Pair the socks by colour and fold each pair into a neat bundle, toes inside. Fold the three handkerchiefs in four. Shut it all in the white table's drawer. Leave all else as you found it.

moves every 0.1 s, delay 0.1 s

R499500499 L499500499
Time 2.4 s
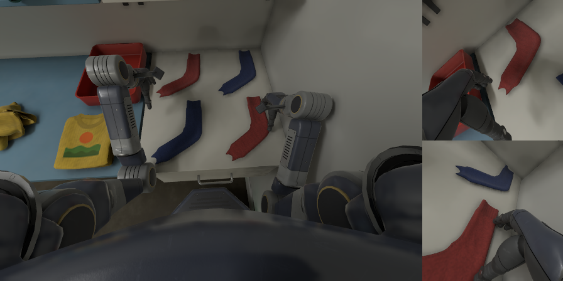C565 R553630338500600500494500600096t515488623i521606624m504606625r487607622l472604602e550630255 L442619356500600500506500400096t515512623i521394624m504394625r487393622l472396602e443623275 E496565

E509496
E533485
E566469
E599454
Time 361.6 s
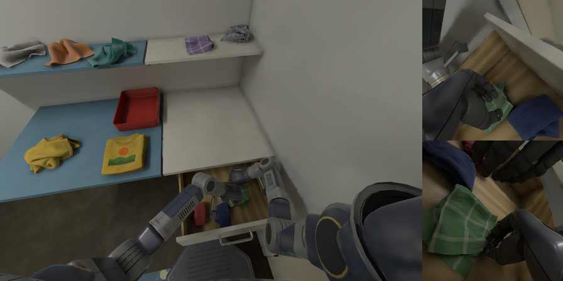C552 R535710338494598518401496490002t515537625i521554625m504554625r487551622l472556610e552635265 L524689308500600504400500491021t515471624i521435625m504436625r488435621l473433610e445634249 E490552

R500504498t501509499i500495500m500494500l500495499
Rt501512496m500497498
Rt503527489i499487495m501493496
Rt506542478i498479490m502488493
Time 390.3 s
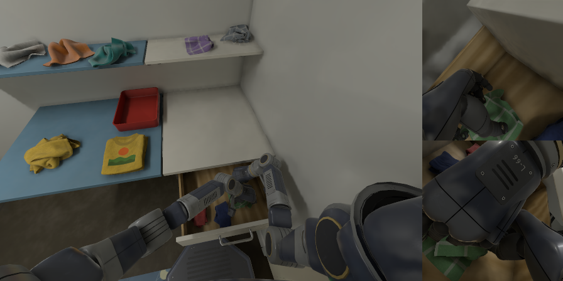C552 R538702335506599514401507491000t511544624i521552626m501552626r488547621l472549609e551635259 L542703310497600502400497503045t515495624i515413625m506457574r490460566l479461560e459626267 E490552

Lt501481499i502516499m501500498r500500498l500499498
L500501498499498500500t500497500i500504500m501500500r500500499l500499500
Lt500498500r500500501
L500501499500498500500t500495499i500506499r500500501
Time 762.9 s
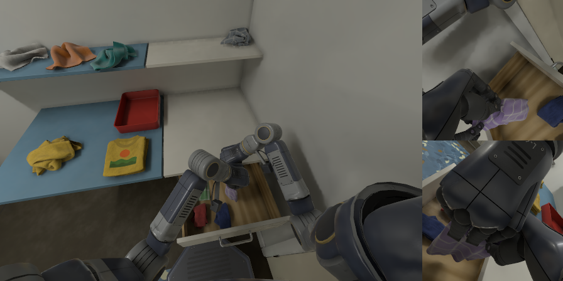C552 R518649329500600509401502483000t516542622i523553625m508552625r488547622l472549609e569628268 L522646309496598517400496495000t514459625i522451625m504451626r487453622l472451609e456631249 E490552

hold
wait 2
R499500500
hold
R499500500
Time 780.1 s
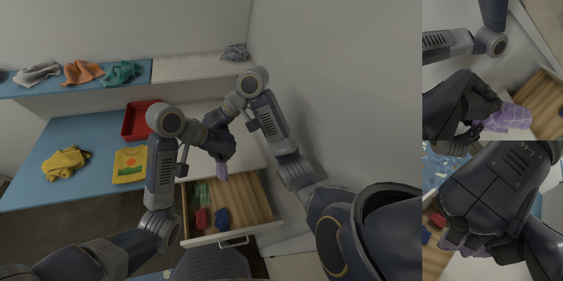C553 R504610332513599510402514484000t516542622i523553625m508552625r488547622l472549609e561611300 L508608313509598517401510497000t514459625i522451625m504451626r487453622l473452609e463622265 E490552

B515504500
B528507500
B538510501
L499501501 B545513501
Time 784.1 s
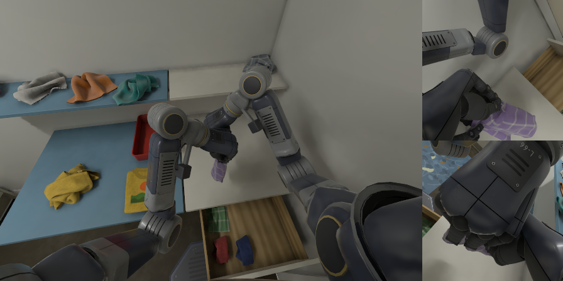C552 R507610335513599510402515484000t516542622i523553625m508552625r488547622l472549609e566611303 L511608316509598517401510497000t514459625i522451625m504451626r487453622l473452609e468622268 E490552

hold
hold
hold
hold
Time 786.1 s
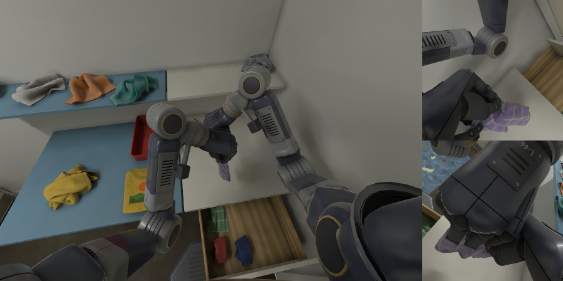C553 R504612333513599510402514486000t516542622i523553625m508552625r488547622l472549609e561612301 L507610314509598517400510498000t514459625i522451625m504451626r487453622l473452609e462624267 E490552

hold
R500505500500501502500 L500506499500501502500
R502511501501502504500e511507489 L501512500500501504500
R505516501501502506500e517509484 L502517501500502506500
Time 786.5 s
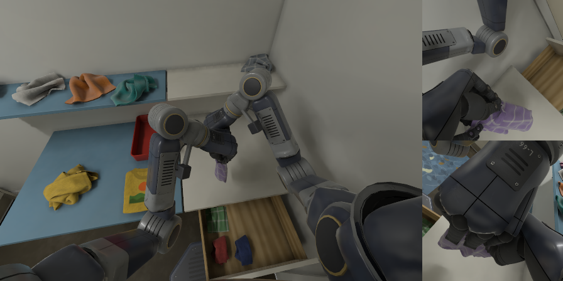C553 R504614334511599510402512487000t516542622i523553625m508552625r488547622l472549609e561613300 L507612315507598517400507499000t514459625i522451625m504451626r487453622l473452609e462624267 E490552

R507519502501502507500e518511479 L504520502501503507500
R509521503501503509500e517513476 L507521502501503508500
R511521504501504509500e512515473 L508521503501503509500
R512518504500504509500 L509518503500504509500
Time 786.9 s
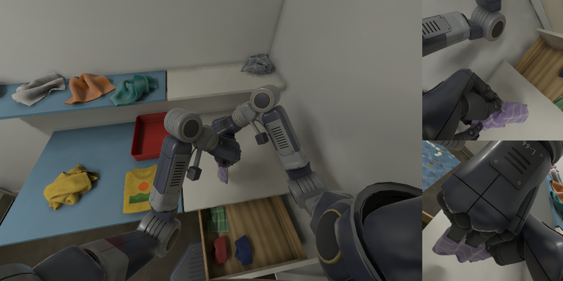C553 R507622335499599511400500491000t516542622i523553625m508552625r488547622l472549609e568618291 L510621316496598518400496503000t514459625i522451625m504451626r487453622l473452609e461625265 E490552

R513515504500503508500 L510515503500504508500t507458475
R515513504501503505500 L511513504501504505500
R516511504501504502500 L512511504501504502500
R518510504501504500500 L515510504500503500500
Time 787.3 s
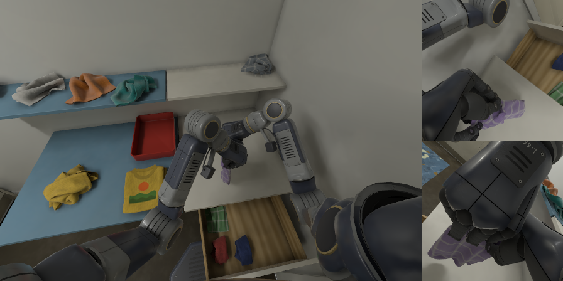C553 R514629338490599512401490496000t516542622i523553625m508552625r488547622l472549609e569624280 L514627318487597518402485509000t514458625i522451625m504451626r487453622l473452609e463623267 E490552

R520509505501504500500 L518509504500503500500
R521507505501504500500 L519506504501504500500
R520505504501503500500 L518504504501504500500
R517503503500503500500 L515503504500503500500
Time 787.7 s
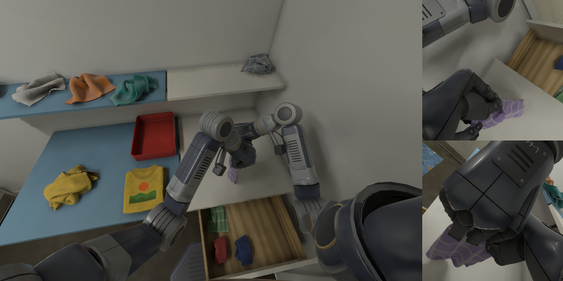C553 R523633341490599514401490502000t516542622i523553625m508552625r488547622l472549609e570626275 L523631321487597519402485514000t514458625i522451625m504451626r487453622l473452609e465621268 E490552

R512501502 L511502502
R506500501500501500500 L505500500
hold
R499499498
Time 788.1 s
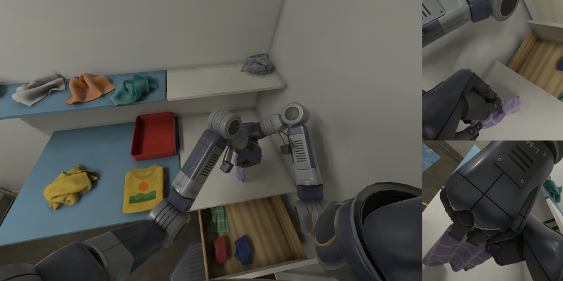C553 R528633342490599514401489505000t516542622i523553625m508552625r488547622l472549609e570626274 L527632322488597519403484516000t514458625i522451625m504451626r487453622l473452609e467619270 E490552

hold
hold
hold
hold
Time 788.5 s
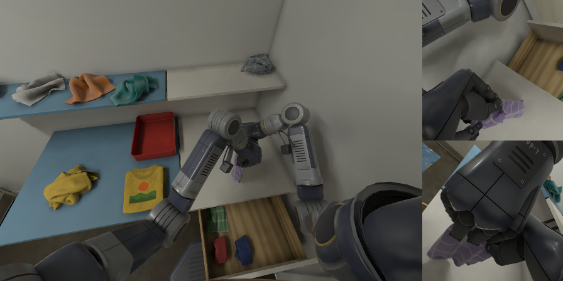C553 R528633342490599514401490505000t516542622i523553625m508552625r488547622l472549609e571626274 L527632322488597519403485516000t514458625i522451625m504451626r487453622l473452609e467619270 E490552

hold
hold
hold
hold
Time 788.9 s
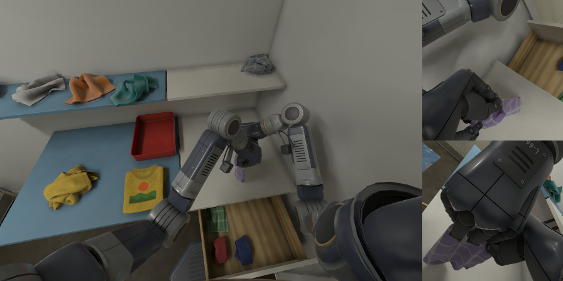C553 R528633342490599514401490505000t516542622i523553625m508552625r488547622l472549609e571626274 L527632322488597519403485516000t514458625i522451625m504451626r487453622l473452609e467619270 E490552

hold
hold
hold
hold
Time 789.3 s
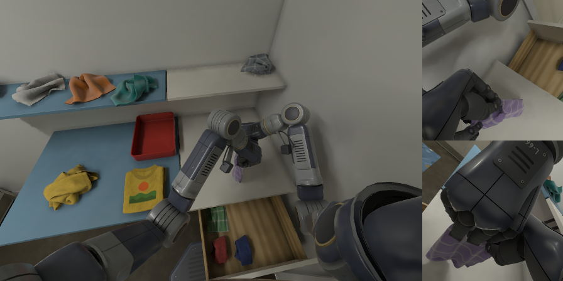C553 R528633342490599514401490505000t516542622i523553625m508552625r488547622l472549609e571626274 L527632322488597519403485516000t514458625i522451625m504451626r487453622l473452609e467619270 E490552

hold
hold
hold
hold
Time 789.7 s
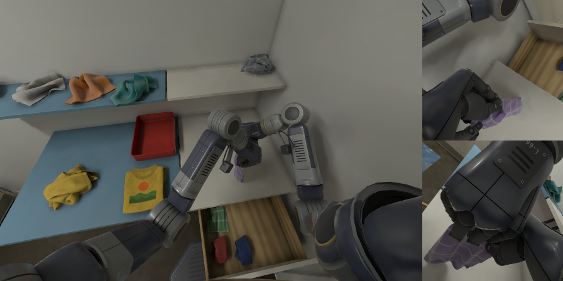C553 R528633342490599514401490505000t516542622i523553625m508552625r488547622l472549609e571626274 L527632322488597519403485516000t514458625i522451625m504451626r487453622l473452609e467619270 E490552

hold
hold
hold
hold
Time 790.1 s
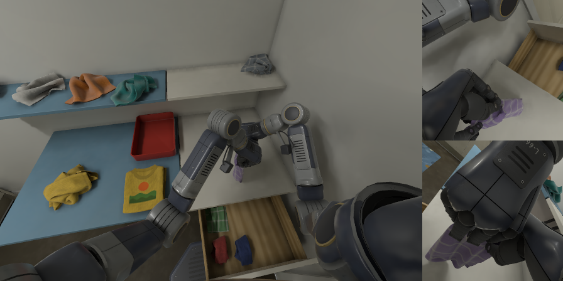C553 R528633342490599514401490505000t516542622i523553625m508552625r488547622l472549609e571626274 L527632322488597519403485516000t514458625i522451625m504451626r487453622l473452609e467619270 E490552

R500500499 L500499499
R505499500 L506499500
R511498501 L511498501
R512498502 L512498502
R509499502 L509500502
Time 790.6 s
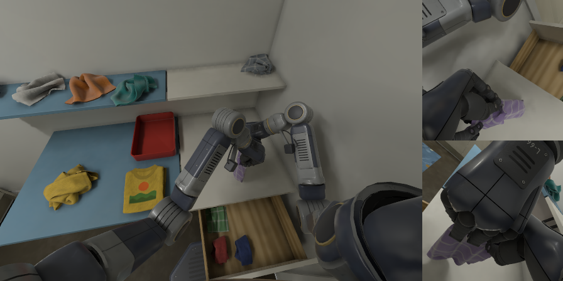C553 R531633342490599514401490505000t516542622i523553625m508552625r488547622l472549609e572626274 L530631323488597519403485516000t514458625i522451625m504451626r487453622l473452609e469618271 E490552

R500502501 L500502500
R490504499 L489504499501499498500
R481507498 L480507499500498498500
R476509498 L476508498500498498500
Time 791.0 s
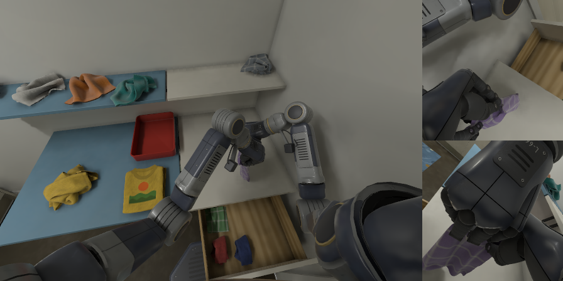C553 R530634343490599514401489505000t516542622i523553625m508552625r488547622l472549609e571626274 L529633324489597520402486515000t514458625i522451625m504451626r487453622l473452609e468618271 E490552

R476510498 L476509498500499498500
R478509498 L478509498500499498500
R480508498499500500500 L479508498
R481507498 L479507498499499499500
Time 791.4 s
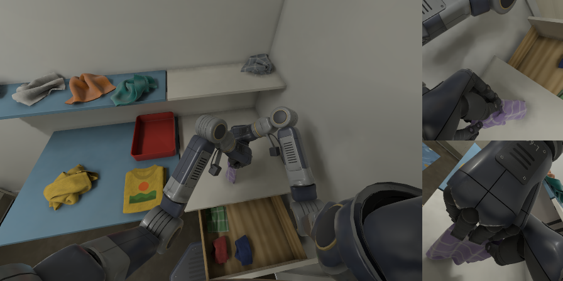C553 R520639343490599514401490505000t516542622i523553625m508552625r488547622l472549609e568627274 L519637323491598519402489513000t514458625i522451625m504451626r487453622l473452609e463623267 E490552

R481507498499500500500 L480507498499498498500
R480507498498500500500 L480507498500498498500
R481508498498500499500 L480508498500499498500
R482508499499500499500e500497508 L480509499500499498500
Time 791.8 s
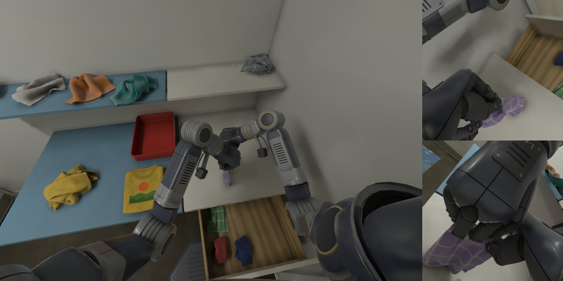C553 R513642343491599511401490505000t516542622i523553625m508552625r488547622l472549609e566628275 L512639323493598518401491511000t514458625i522451625m504451626r487453622l473452609e458626263 E490552

R482508499499500499500 L481509498500499498500
R483509499498500500500 L481510498500498498500
R483510499498499500500 L482511499500498498500
R483511499499500499500 L482512499500498497500
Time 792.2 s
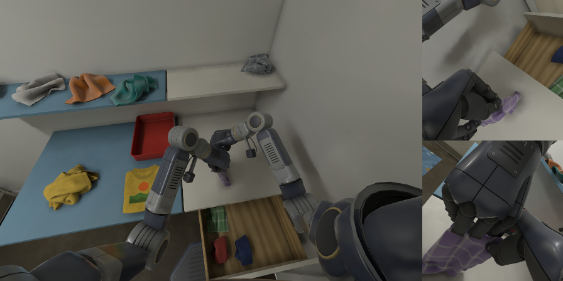C553 R504646343492599508400492505000t516542622i523553625m508552625r488547622l472549609e565627277 L503644323496598518401495509000t514458625i522451625m504451626r487453622l473452609e454629259 E490552

R484512499499500499500 L483513498500498497500
R485513498499500499500 L483514498499498497500
R485513499499500499500 L484514499500499497500
R486513499498500499500 L484514499500499497500
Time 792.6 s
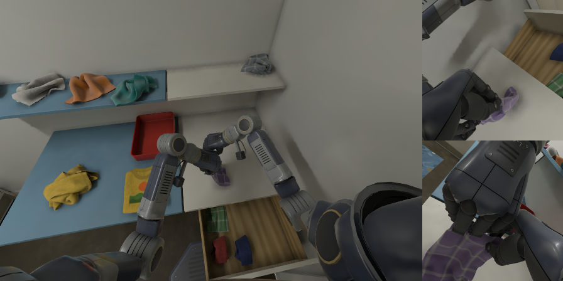C553 R498652343494600506400493505000t516542622i523553625m508552625r488547622l472549609e563627279 L496650323500599517400499506000t514458625i522451625m504451626r487453622l473452609e450632254 E490552

R487513499 L485515498
R487514499499500499500 L486516498500499499500
R487516499 L487516498
R488516499499500499500 L487517499500500499500
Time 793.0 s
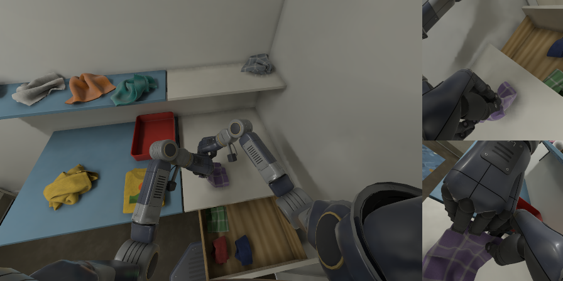C553 R492658343495600503400495504000t516542622i523553625m508552625r488547622l472549609e561627280 L490657323503598517400502505000t514458625i522451625m504451626r487453622l473452609e448633249 E490552

R489516498499500499500 L488517499500500498500
R489516499499500499500 L489518499
R490517499 L490518499
R491517499499500500500 L491518498500500499500
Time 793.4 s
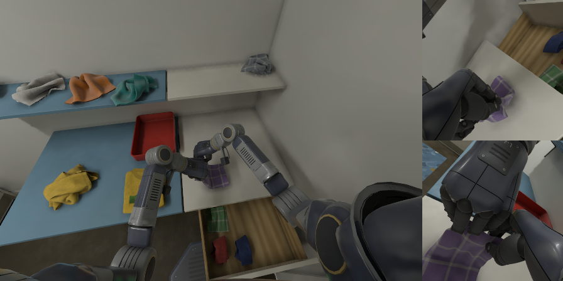C553 R487666343497600501400497504000t516542622i523553625m508552625r488547622l472549609e558627282 L485665323504598517400504505000t514458625i522452625m504451626r487453622l473452609e446634246 E490552

R492517498 L492519498
R494517499 L492519499
R494518499 L493519499
R495518499 L494519499
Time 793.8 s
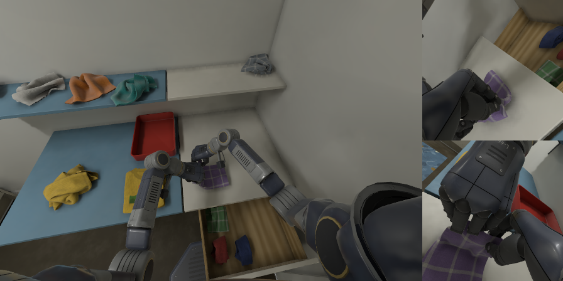C553 R484674343497600500400497504000t516542622i523553625m508552625r488547622l472549609e556627282 L482673323505598517400504505000t514458625i522452625m504451626r487453622l473452609e446634244 E490552

R495517499 L495518499
R496516499 L496516499
R497512499 L497513499
R498509498 L497510499
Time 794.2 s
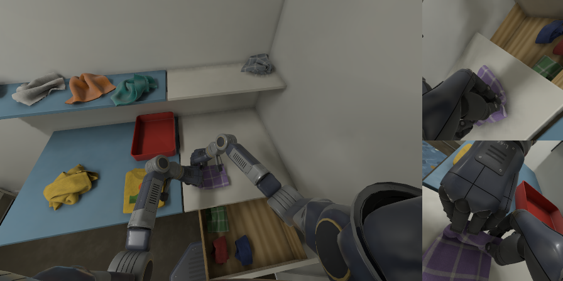C553 R483681343497600500400497504000t516542622i523553625m508552625r488547622l472549609e555627282 L480681323505598517400504505000t514458625i522452625m504451626r487453622l473452609e445634243 E490552

R499505499 L498506499
hold
hold
R500499498500500499500
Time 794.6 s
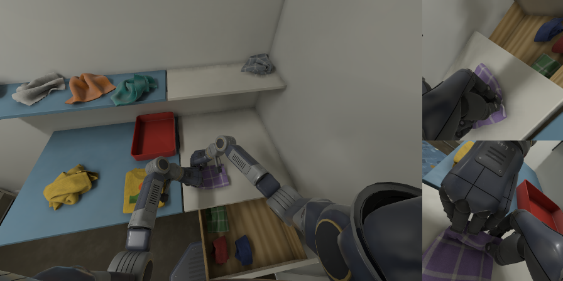C553 R482683344497600500400497504000t516542622i523553625m508552625r488547622l472549609e554627282 L479683324505598517400504505000t514458625i522452625m504451626r487453622l473452609e445634243 E490552

hold
hold
R498498501500501500500 L497498500500501500500
R496497503500502500500 L494497503500502500500
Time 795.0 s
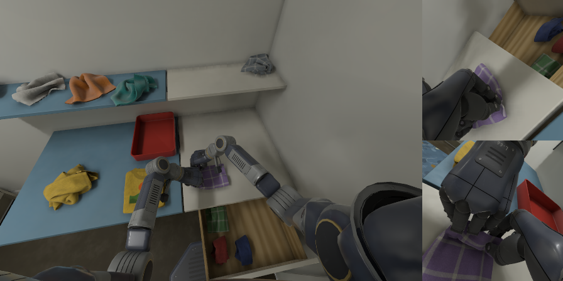C553 R482683344497600500400497505000t516542622i523553625m508552625r488547622l472549609e554627282 L479683323505598517400504505000t514458625i522452625m504451626r487453622l473452609e445634243 E490552

R494496504500503500500 L491496506500503499500
R492496505500504500500 L489496507500504499500
R492496506501504500500 L488496508500504500500e504496518
R492496507501504499500i496477489 L488496509500504500500
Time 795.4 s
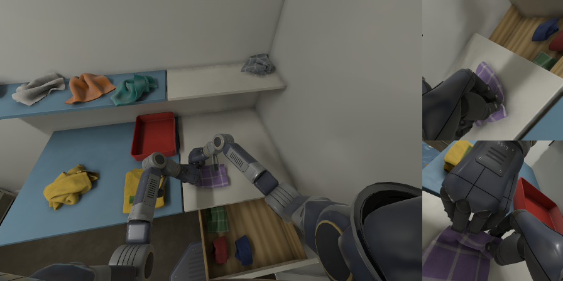C553 R480682346497600500401497510000t516542622i523553625m508552625r488547622l472549609e553626284 L475682327507598516401505510000t514458625i522452625m504451626r487453622l473452609e445634247 E490552

R493497508500505499500 L490498509500505500500
R494498509500505500500 L489499510500505500500
R494500509500505500500 L489500511500505499500
R494501509500505500500 L489501511500505499500
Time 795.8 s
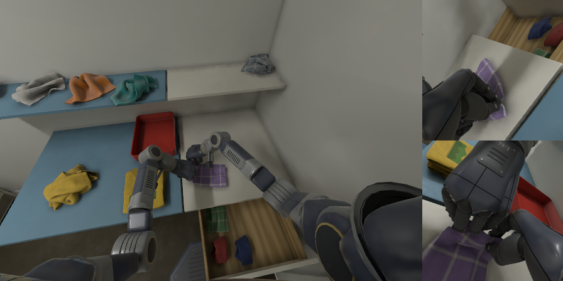C553 R477681351498600500401498517000t516542622i522553626m508552625r488547622l472549609e551625287 L471681332508598516402505517000t514458625i522452625m504451626r487453622l473452609e446632254 E490552

R495502509500506500500 L490502511501505500500
R495503509501506500500 L491503511501505500500i497519489
R496504508501505499500t504534481 L492504510500505500500t508465478
R496505507500504499500 L493505509500505500500
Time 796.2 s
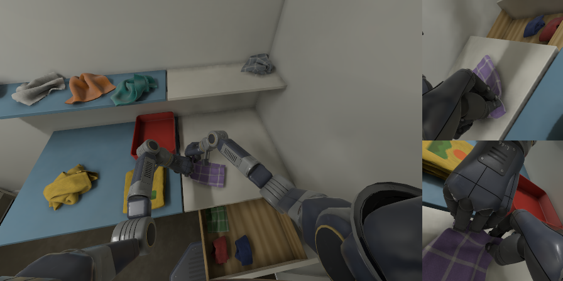C553 R475682355498600501403498524000t516542622i522553626m508552625r488547622l472549609e549623290 L467682336510598516403506524000t513453623i521455624m503448627r487453622l473452609e445629263 E490552

R497505506500504500500 L494505508500504500500
R498503504500503500500i497476488 L496504505500503500500
R500501501t504534480 L498501502
R500500499
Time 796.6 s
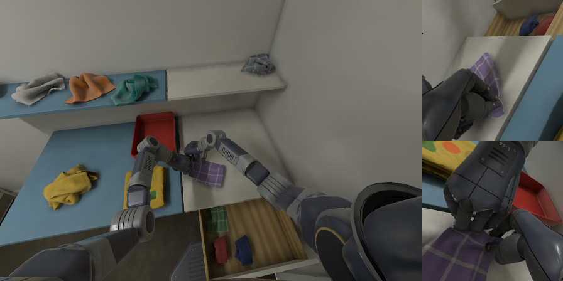C553 R474684358499600500405499530000t516542622i522553626m508552625r488547622l472549609e547622292 L465684340511598514405506530000t512453623i521455624m503448627r487453622l473452609e443625269 E490552

Ri497475488 L499500498
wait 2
Rm497487493
hold
Re501496504
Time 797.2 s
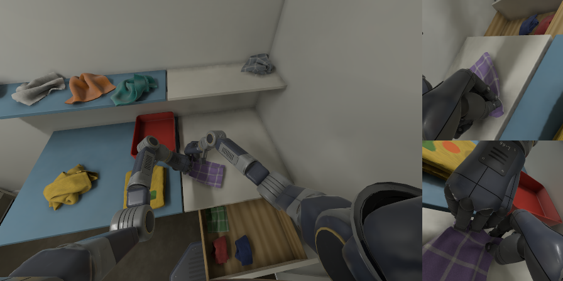C553 R474684358499600500405499530000t516542622i522553626m508552626r488547622l472549609e547622292 L465684340511598515405506530000t512453623i521455624m503448627r487453622l473452609e443625270 E490552

hold
hold
hold
L503499498
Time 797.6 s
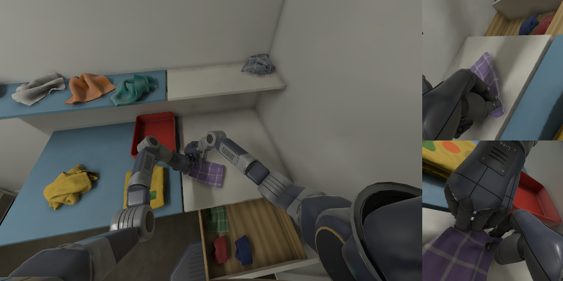C553 R474684358499600500405499530000t516542623i522553626m508552626r488547622l472549609e548621292 L465684340511598515405506530000t512453623i521455624m503448627r487453622l473452609e443625269 E490552

L506499497
L507499496
L508499496
L508498496
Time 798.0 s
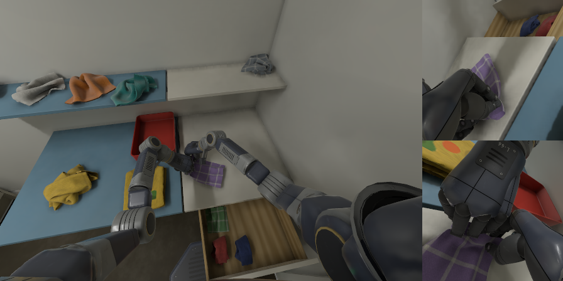C553 R474684358499600500405499530000t516542623i522553626m508552626r488547622l472549609e548621292 L468684340511598515405506530000t512453623i521455624m503448627r487453622l473452609e444625269 E490552

L507498496
hold
hold
hold
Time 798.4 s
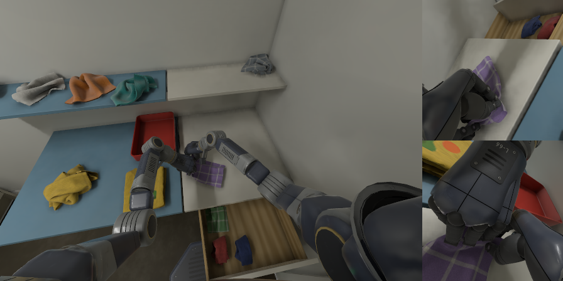C553 R474684358499600500405499530000t516542623i522553626m508552626r488547622l472549609e547621292 L470684339511598515405506530000t512453623i521455624m503448627r487453622l473452609e445626267 E490552

R499495498 L499496499
R498490498 L498492500
R498489498 L498490501
R499489499 L498490501
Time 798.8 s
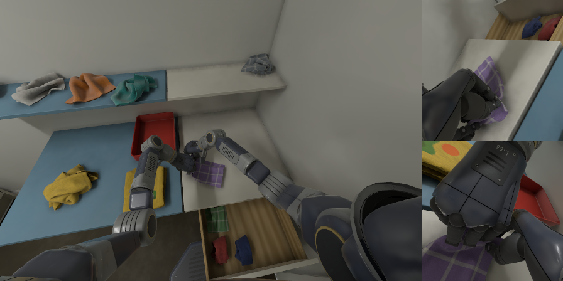C553 R474682358499600500405499530000t516542623i522553626m508552626r488547622l472549609e548621292 L470682339511598515405506530000t512453623i521455624m503448627r487453622l473452609e445626267 E490552

R499491499 L498492500
R499495499
R501500498 L500500498
R502503497 L502503498
